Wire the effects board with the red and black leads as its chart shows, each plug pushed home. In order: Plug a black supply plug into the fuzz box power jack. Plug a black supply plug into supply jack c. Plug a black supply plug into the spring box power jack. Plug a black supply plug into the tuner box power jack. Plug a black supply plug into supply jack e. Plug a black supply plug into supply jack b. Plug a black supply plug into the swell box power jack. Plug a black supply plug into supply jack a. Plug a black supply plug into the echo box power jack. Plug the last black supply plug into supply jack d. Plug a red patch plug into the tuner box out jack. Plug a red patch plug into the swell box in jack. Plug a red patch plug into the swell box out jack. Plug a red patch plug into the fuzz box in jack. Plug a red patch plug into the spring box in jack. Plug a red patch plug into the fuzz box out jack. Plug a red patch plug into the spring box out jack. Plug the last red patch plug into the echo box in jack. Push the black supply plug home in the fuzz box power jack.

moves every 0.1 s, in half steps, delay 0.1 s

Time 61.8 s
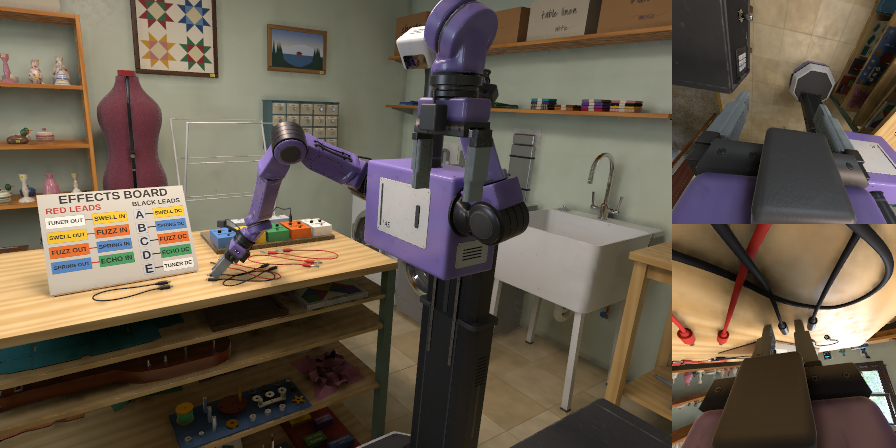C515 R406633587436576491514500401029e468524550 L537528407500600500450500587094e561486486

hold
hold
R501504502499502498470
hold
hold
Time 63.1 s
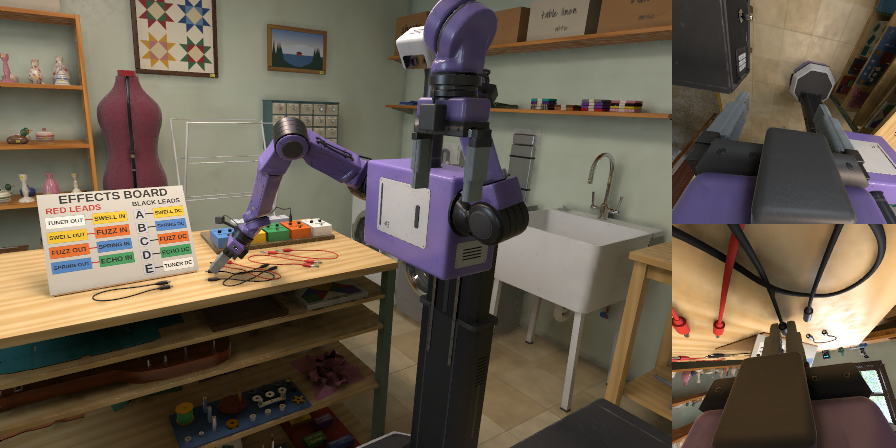C515 R404629586437577490515500401011e470521551 L537528407500600500450500587094e561486486

R421466426501474496500e504488505
R409472413500468494500e494500508
R400474408502466493500
R403468409502464493500
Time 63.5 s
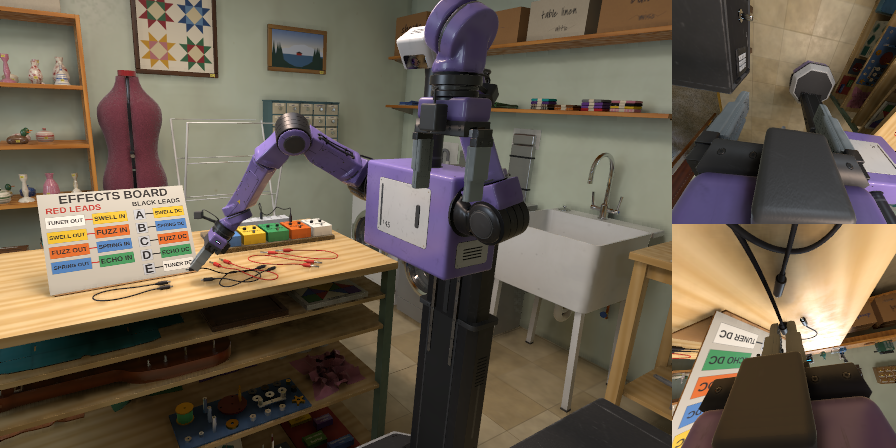C515 R393624575440578482528500404011e471518552 L537528407500600500450500587094e561486486

R408452418502464495500e484514514
R413432426502462495500e486516509
R421414438504460494500e487514511
R429400446504460494500e485512518
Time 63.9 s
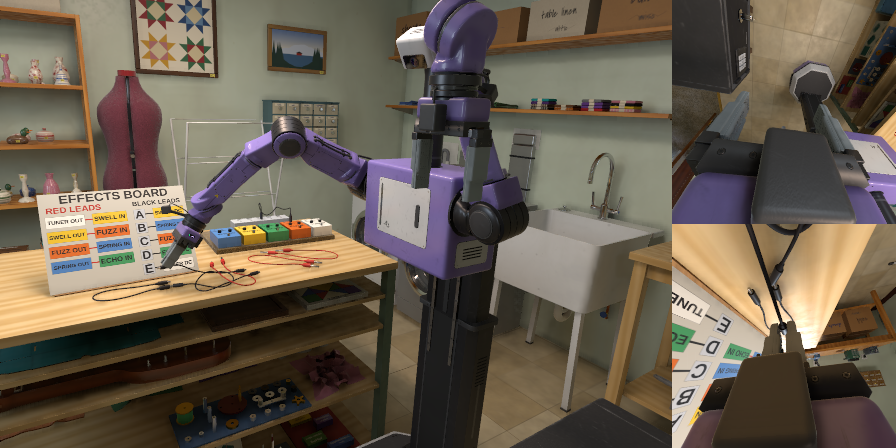C515 R375615558450581470550499414011e468520554 L537528407500600500450500587094e561485486

R438400456505464496500
R447408463503468497500
R462430475503476497500
R473450484501484497500
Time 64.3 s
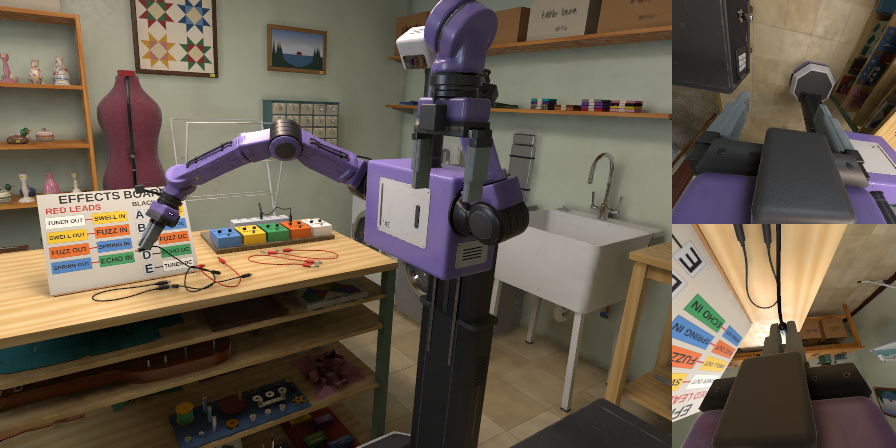C515 R365599550459584463568500426011e465522557 L537528407500600500450500587094e561486486

R486474490
R494488496500496500500
hold
hold
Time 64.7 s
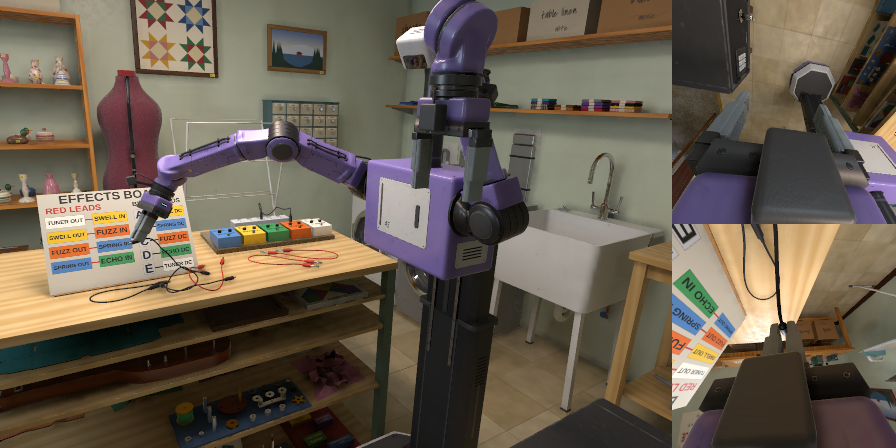C515 R363594549462584461571500430011e463524560 L537528407500600500450500587094e561486486

hold
R507494502502498499500
R519488506503494497500
R537476510506490494500
